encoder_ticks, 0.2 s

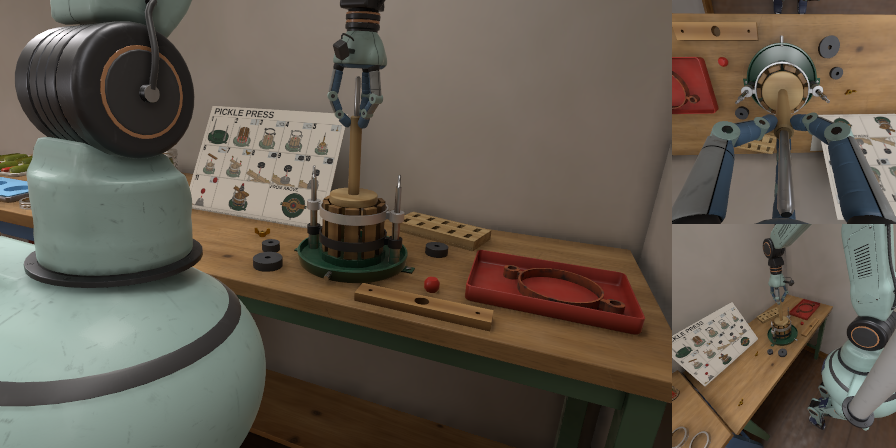R joints 10 15 103 3 59 -72, 455 -70 283, -1 3 -100, 48 88 2, 16, tips 0 -17 146, 14 8 147, -13 7 146. Torso joints 315. Base. Camera -321 -384 366, 86 39 -32, 42 -91 2
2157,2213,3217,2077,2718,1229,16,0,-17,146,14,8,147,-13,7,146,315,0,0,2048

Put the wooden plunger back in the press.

2157,2216,3222,2077,2709,1229,2,0,-4,140,-3,-2,137,3,-1,137,315,0,0,2048
